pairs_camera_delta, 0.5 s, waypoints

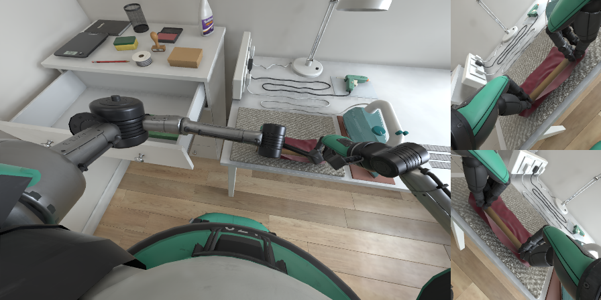R 316 27 517, 1 49 87, -12 -86 49, 0, tips 15 44 124, 24 52 126, 6 51 126, -13 47 121, -28 49 110. L 160 -1 536, 1 49 87, -43 79 -44, 0, tips 13 -44 125, 21 -51 126, 2 -50 126, -13 -48 121, -28 -49 109. Base. Camera 534, -2 -49 -87

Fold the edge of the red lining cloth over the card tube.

R: position x=+6 y=-34 z=+16 rotation rx=-14.9 ry=-1.7 rz=+1.3 thumb thumb_x=+4 thumb_y=+30 thumb_z=-16 index index_x=-5 index_y=-19 index_z=-9 middle middle_x=-1 middle_y=-11 middle_z=-6 ring ring_x=+0 ring_y=+0 ring_z=+0 little little_x=+0 little_y=+0 little_z=+0 | L: position x=+5 y=-35 z=+16 rotation rx=-15.1 ry=-2.3 rz=+1.7 thumb thumb_x=+5 thumb_y=-33 thumb_z=-16 index index_x=-2 index_y=+21 index_z=-9 middle middle_x=+3 middle_y=+10 middle_z=-6 ring ring_x=+0 ring_y=-1 ring_z=+0 little little_x=+0 little_y=-1 little_z=+0 | base forward=+0 left=+0 turn_left=+0.0
